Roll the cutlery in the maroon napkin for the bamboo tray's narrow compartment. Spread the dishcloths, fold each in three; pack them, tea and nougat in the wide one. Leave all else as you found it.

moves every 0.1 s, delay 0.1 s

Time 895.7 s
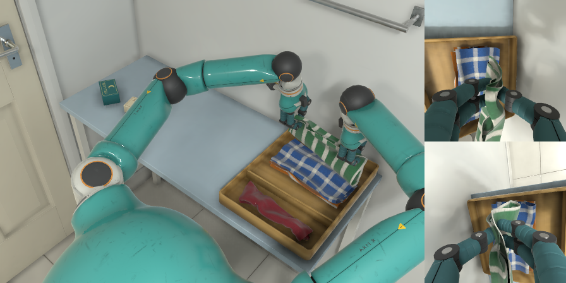C543 R593695454528592527434539436000t500494643i512510646m488512644e593644365 L560695488528592527566461564001t500508643i512489645m488491645e472661478

R512505524501496499500e492505517 L507505519501496499500
R511505522501496499500 L506505518501496499500
R510505519501497499500 L506505516501496499500
R508504515501498500500 L505504512
R506502511501498500500 L503502509500499500500
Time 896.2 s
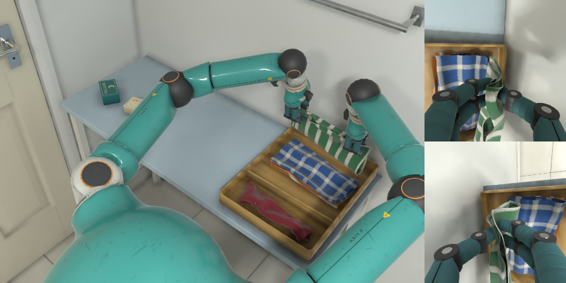C543 R599698467527592530439540431000t500494643i512510646m488512644e589648374 L564698498527591530560460569001t500508643i512489645m488491645e476663476

L501501505
hold
R500500500
hold
hold
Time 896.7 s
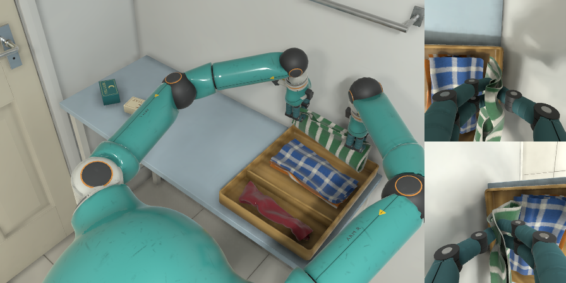C543 R600698470526591531441541431000t500494643i512510646m488512644e588649377 L565699500526591531560460569001t500508643i512489645m488491645e477663475

hold
hold
hold
hold
hold
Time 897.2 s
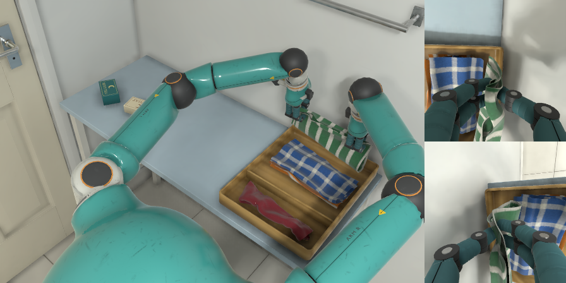C543 R600698470526591531441541431000t500494643i512510646m488512644e588649377 L565699500526591531560460569001t500508643i512489645m488491645e477663475

hold
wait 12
R501500500
R503502503501500499500 L502503501501499500500
R505505507502500498500 L503507502501499499500
R507509508503500497500 L503511503501500499500
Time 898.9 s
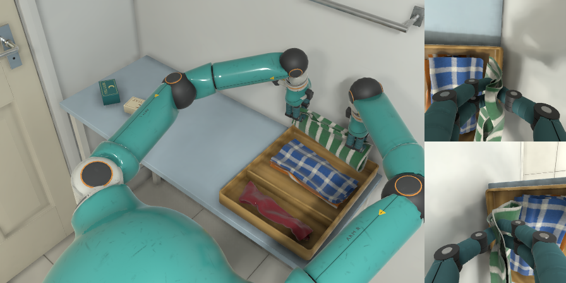C543 R601699470527591532441541431000t500494643i512510646m488512644e588650377 L565699501526591531559459569001t500508643i512489645m488491645e477663475

R507511508504500496500 L503514504502500499500
R505514506504500496500 L503515502502500498500
R502516503503500497500 L503514502502500498500
R500516500 L501515502
R499515498502500499500 L500515500501500499500
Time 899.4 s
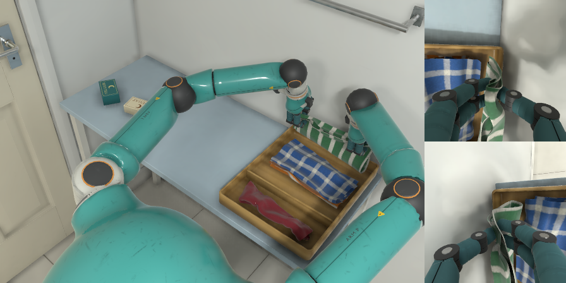C543 R604705474532587537443549434000t500494643i512510646m488512644e589653377 L567706502529589534558455568001t500508643i512489645m488491645e477667476

R496514494 L500515500501500498500
R492512490500500500500 L499515499501500499500
R491512489 L498514498501500499500
R491512490 L496513496501500499500
R491511490 L494512493501500499500
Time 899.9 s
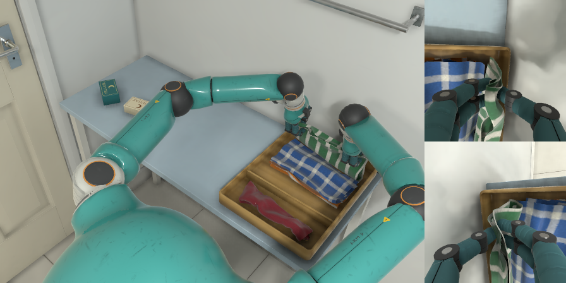C543 R601713470533586538444550434000t500494643i512510646m488512644e592655374 L567715502531588536557453567001t500508643i512489645m488491645e475672478

R491510490 L493510491501500499500
R492511490 L492509491501500499500
R492511490 L492509491
R491511490e502497495 L492509490
R491510489e502498496 L492509490500500500500
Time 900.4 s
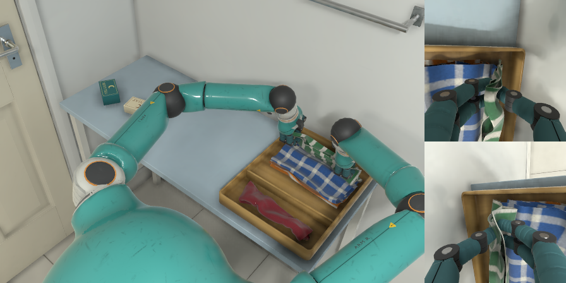C543 R596719465533586538444550434000t500494643i512510646m488512644e594656370 L563720497532587538556450566001t500508643i512489645m488491645e470675480

R491509489 L492508491
R491509489 L492508490
R491509489 L491508490
R490508489 L491508491
R491507489 L492506491
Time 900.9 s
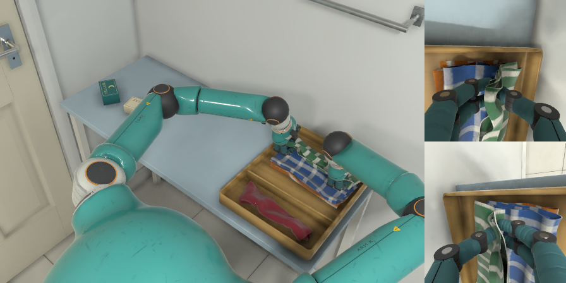C543 R591724459533586538444550434000t500494643i512510646m488512644e596656367 L558725492533587538556450566001t500508643i512489645m488491645e466677482

R492505490 L493505491
R494504492 L495504493
R495503495 L496503496
R497501497 L498502498
hold
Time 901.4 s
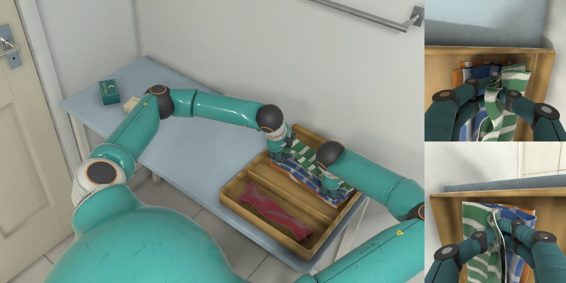C543 R587727454533586538444550434000t500494643i512510646m488512644e597656365 L555728488532587538556450566001t500508643i512489645m488491645e463678483

hold
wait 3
R500500501
hold
hold
hold
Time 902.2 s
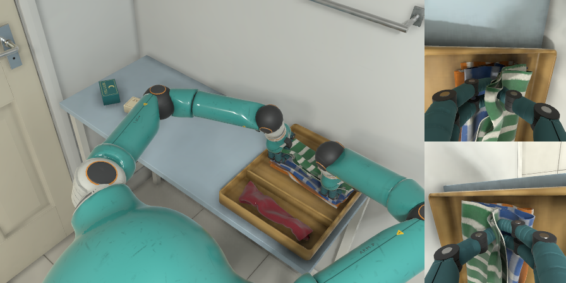C543 R587727454533587538444550434000t500494643i512510646m488512644e597656365 L555728488532587538556450566001t500508643i512489645m488491645e463678483

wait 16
R499499500 L500499500t500492497
R499499499499500501500t500505497i500493497m500497499 L499498500t500495498i500505498m500504498
R499499499t500495500i500501499m500502501 L499498500500500501500t500504501i500498500m500497500
R500498499499500501500t500487502i500508500m500507502 Lt500511502i500492501m500491501
Rt500486503i500510501m500507502 Lt500513502i500491501m500490501
Rt500489502 L500500500t500510502m500492501
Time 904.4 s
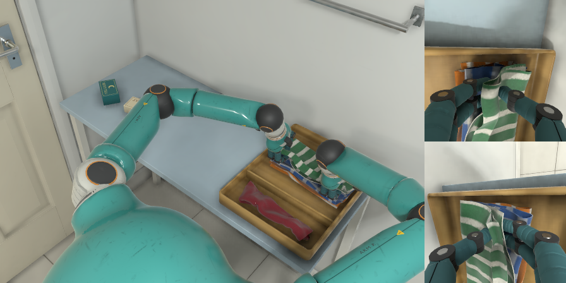C543 R587726454531587537443548433012t500486644i512514646m488516646e597656365 L554727488532587538557451566012t500515644i512485646m488486646e463678483

Rt500495501 Lt500504501
Ri500501500
hold
hold
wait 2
L499500500499500500500
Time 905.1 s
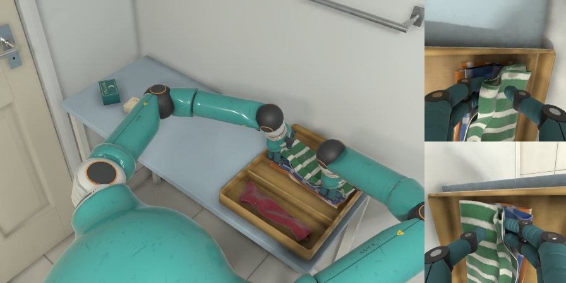C543 R587726454531588537443548433024t500479646i512520647m488519646e597656365 L554727488532587538557451566024t500521645i512480646m488480646e463678483

R499500500499500501500 L499499499498500501500
R498499498497500502500 L498499498497500502500
R497499497496500503500 L497499496496501503500
R497499496495500504500 L496499495495501504500
R496499495495500504500 L495498495495500504500
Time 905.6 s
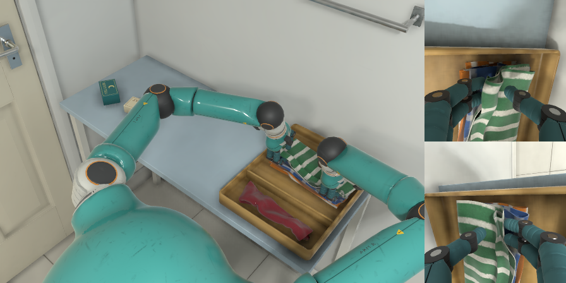C543 R586726453529590534442544432024t500479646i512520647m488519646e597656366 L553727487529589534558455568024t500521645i512480646m488480646e463677483

R495499495495500504500 L495499494495500504500e503494499
R495499495495500505500 L495499494494500505500
R496500495495500505500 L495499495494500505500
R495500493494500504500 L495500494495500505500
R493499492494500504500 L494500493495500504500
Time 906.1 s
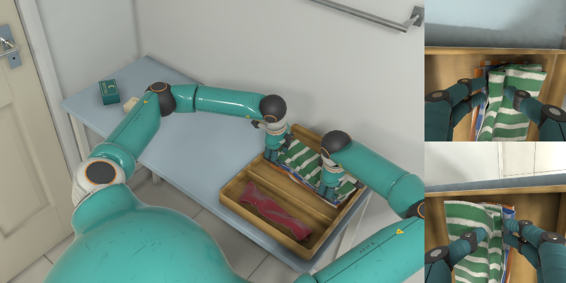C543 R583726450521595525439532428024t500479646i512520647m488519646e597655366 L550726483521595524562468572024t500521645i512480646m488480646e465675482

R492499491495500505500e499497500 L493500492495500504500
R491499490495500505500e499496499 L491499490495500505500
R491497489496500503500 L491497488495500504500
R491493490497500502500 L491494489496500503500
R493489492498500502500 L492490492498500502500
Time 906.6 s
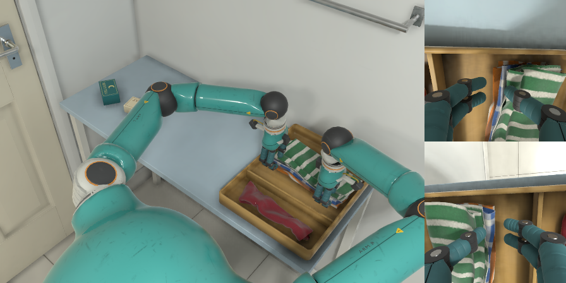C543 R578725444514598515437521425024t500479646i512520647m488519646e596654366 L546726478514598515564480574024t500521645i512480646m488480646e465675482

R496486495 L495485495499500501500
R498484497499500501500 L497483497499500501500
R498483498 L498483498
R499484499 L499484499
R499486500 L500485499
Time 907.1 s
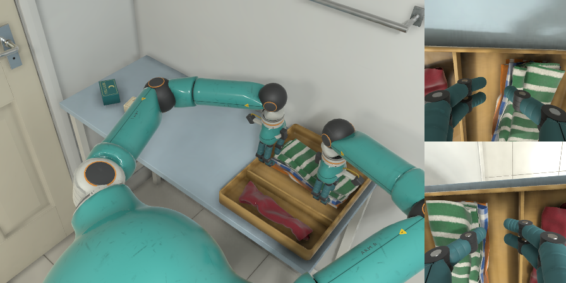C543 R576718441511598513436517425024t500479646i512520647m488519646e596650364 L543718475511599513564483575024t500521645i512480646m488480646e464671482

R499488500 L500488499
R500491500 L500491500
hold
R500499500 L500499500
hold
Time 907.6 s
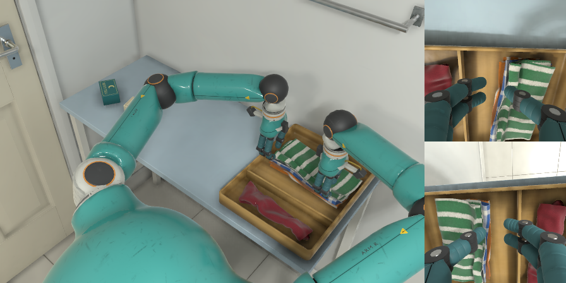C543 R576712441512598513436517425024t500479646i512520647m488519646e596648363 L543712475511599513564483575024t500521645i512480646m488480646e465668482

hold
B500501501
B501504504
B503509509
B505514515
B506518520
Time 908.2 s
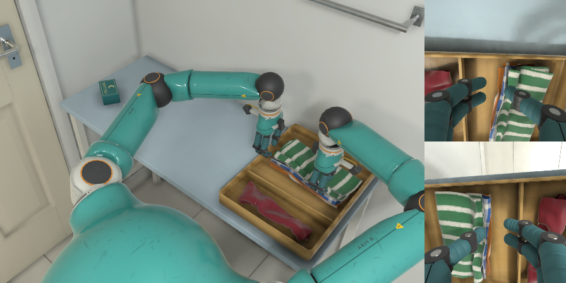C543 R573712445511598513438517424024t500479646i512520647m488519646e594648367 L539712478511599513563483576024t500521645i512480646m488480646e462668484

B507522523
B509526527
B510529530
B510531533
B510533536
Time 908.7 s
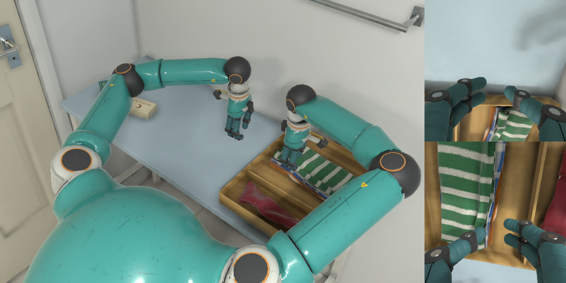C543 R554712468510599514446517418024t500479646i512520647m488519646e585648390 L518713498510599514555483582024t500521645i512480646m488480646e442668494

B511535538
B511537538
B511537539
B512537540
B512537539
